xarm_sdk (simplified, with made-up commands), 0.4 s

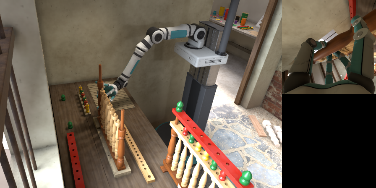R 844 191 199, 77 64 0, -64 76 4, 26, tips 0 -23 147, 88 -29 145, 11 18 145, -11 17 145, -100 -33 140. Base. Camera 1140 1407 1004, -36 -77 -52, -92 38 7
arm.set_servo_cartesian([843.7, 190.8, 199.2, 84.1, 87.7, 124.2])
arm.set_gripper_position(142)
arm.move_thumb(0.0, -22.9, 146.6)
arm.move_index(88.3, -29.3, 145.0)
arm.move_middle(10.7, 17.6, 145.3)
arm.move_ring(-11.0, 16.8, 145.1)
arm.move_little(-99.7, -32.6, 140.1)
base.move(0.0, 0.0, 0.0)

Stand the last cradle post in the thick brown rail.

arm.set_servo_cartesian([842.7, 190.2, 190.9, 83.5, 87.7, 123.6])
arm.set_gripper_position(61)
arm.move_thumb(0.0, 13.0, 120.6)
arm.move_index(89.0, -29.4, 144.8)
arm.move_middle(18.5, -9.5, 134.1)
arm.move_ring(-15.6, -11.0, 131.0)
arm.move_little(-99.8, -32.4, 140.3)
base.move(0.0, -0.1, 0.0)
